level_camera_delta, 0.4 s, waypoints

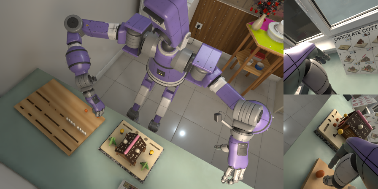R -117 995 520, -12 98 -17, 81 0 -59, 10, tips 15 29 125, 15 65 126, 6 43 74, -10 40 66. L 386 661 177, 0 100 0, -3 0 100, 96, tips 15 12 123, 21 -106 124, 4 -106 125, -13 -107 122. Base. Camera 1057, 12 82 56, 99 -14 0

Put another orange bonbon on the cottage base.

R502522502500500500499t500500500i499500500m500500500r500500500 L500500500
